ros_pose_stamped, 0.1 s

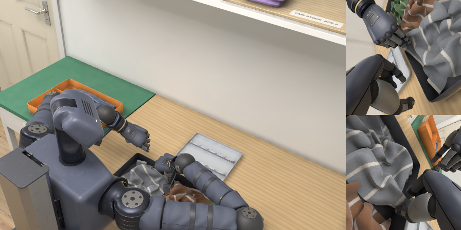R 398 -103 53, 39 5 -92, -9 100 2, 0, tips 14 36 125, 17 50 125, 6 46 62, -10 43 55, -22 42 50. L 415 44 101, 50 4 -87, -7 100 0, 19, tips 15 -23 125, 15 -71 125, 6 -43 74, -10 -40 66, -22 -39 59. Camera -437 -707 1183, 64 45 -62, 61 -79 5
right_pose: {position: {x: 0.3978, y: -0.1027, z: 0.0526}, orientation: {x: -0.040, y: 0.979, z: 0.019, w: 0.199}}
right_gripper: {position: 0.0000}
right_thumb: {thumb_x: 0.0138, thumb_y: 0.0362, thumb_z: 0.1253}
right_index: {index_x: 0.0168, index_y: 0.0503, index_z: 0.1253}
right_middle: {middle_x: 0.0061, middle_y: 0.0457, middle_z: 0.0619}
right_ring: {ring_x: -0.0101, ring_y: 0.0434, ring_z: 0.0554}
right_little: {little_x: -0.0220, little_y: 0.0420, little_z: 0.0504}
left_pose: {position: {x: 0.4150, y: 0.0440, z: 0.1014}, orientation: {x: -0.033, y: 0.966, z: 0.009, w: 0.258}}
left_gripper: {position: 0.0195}
left_thumb: {thumb_x: 0.0146, thumb_y: -0.0226, thumb_z: 0.1246}
left_index: {index_x: 0.0150, index_y: -0.0709, index_z: 0.1253}
left_middle: {middle_x: 0.0060, middle_y: -0.0432, middle_z: 0.0744}
left_ring: {ring_x: -0.0099, ring_y: -0.0401, ring_z: 0.0661}
left_little: {little_x: -0.0216, little_y: -0.0394, little_z: 0.0593}

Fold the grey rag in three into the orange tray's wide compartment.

right_pose: {position: {x: 0.4002, y: -0.1086, z: 0.0635}, orientation: {x: -0.039, y: 0.979, z: 0.018, w: 0.199}}
right_thumb: {thumb_x: 0.0168, thumb_y: 0.0551, thumb_z: 0.1191}
right_index: {index_x: 0.0199, index_y: 0.0336, index_z: 0.1184}
right_middle: {middle_x: 0.0061, middle_y: 0.0449, middle_z: 0.0625}
right_ring: {ring_x: -0.0103, ring_y: 0.0437, ring_z: 0.0552}
right_little: {little_x: -0.0214, little_y: 0.0416, little_z: 0.0507}
left_pose: {position: {x: 0.4149, y: 0.0439, z: 0.1013}, orientation: {x: -0.033, y: 0.966, z: 0.009, w: 0.258}}
left_gripper: {position: 0.0194}
left_thumb: {thumb_x: 0.0146, thumb_y: -0.0223, thumb_z: 0.1245}
left_index: {index_x: 0.0147, index_y: -0.0712, index_z: 0.1253}
left_middle: {middle_x: 0.0059, middle_y: -0.0432, middle_z: 0.0745}
left_ring: {ring_x: -0.0100, ring_y: -0.0401, ring_z: 0.0658}
left_little: {little_x: -0.0214, little_y: -0.0390, little_z: 0.0598}
